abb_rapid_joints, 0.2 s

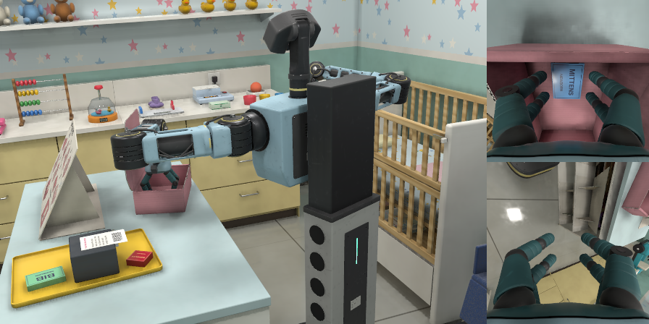R joints 80 95 -68 121 -62 78 136, 395 -300 994, 18 47 -86, 29 81 50, 37, tips 19 -27 131, 19 27 131, -19 27 131, -19 -27 131. L joints 90 72 -95 117 -93 85 97, 417 290 869, 0 0 -100, 62 78 0, 59, tips 19 38 131, 19 -38 131, -19 -38 131, -19 37 131. Torso joints 630. Base. Camera -951 1014 1481, 74 -59 -32, -63 -77 -5
T_ROB_R: MoveAbsJ [79.8,95.1,-67.6,120.6,-62.3,77.7,135.5], vmax, fine, tool0;
T_ROB_R: g_MoveTo 37.5;
T_ROB_R: Set_thumb [18.6,-26.8,131.3];
T_ROB_R: Set_index [18.6,26.9,131.4];
T_ROB_R: Set_middle [-18.6,26.7,131.0];
T_ROB_R: Set_ring [-18.6,-26.7,130.9];
T_ROB_L: MoveAbsJ [89.7,71.7,-94.9,117.4,-92.7,85.2,97.2], vmax, fine, tool0;
T_ROB_L: g_MoveTo 59.3;
T_ROB_L: Set_thumb [18.8,37.6,130.7];
T_ROB_L: Set_index [18.6,-37.9,131.1];
T_ROB_L: Set_middle [-18.6,-37.9,131.2];
T_ROB_L: Set_ring [-18.6,37.5,131.1];
Set_torso [629.9];
Set_base [0.0,0.0,0.0];

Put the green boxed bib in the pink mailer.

T_ROB_R: MoveAbsJ [79.9,95.1,-67.5,120.6,-62.2,77.8,135.6], vmax, fine, tool0;
T_ROB_R: g_MoveTo 37.1;
T_ROB_R: Set_thumb [18.4,-26.7,131.0];
T_ROB_R: Set_index [18.6,27.2,131.2];
T_ROB_R: Set_middle [-18.6,26.8,131.1];
T_ROB_R: Set_ring [-18.6,-26.6,131.7];
T_ROB_L: MoveAbsJ [94.7,76.0,-90.2,121.8,-86.9,92.9,96.1], vmax, fine, tool0;
T_ROB_L: g_MoveTo 59.9;
T_ROB_L: Set_thumb [18.8,37.2,130.7];
T_ROB_L: Set_index [18.6,-38.3,131.1];
T_ROB_L: Set_middle [-18.6,-38.0,131.1];
T_ROB_L: Set_ring [-18.6,37.7,131.1];
Set_base [-0.1,0.2,0.0];
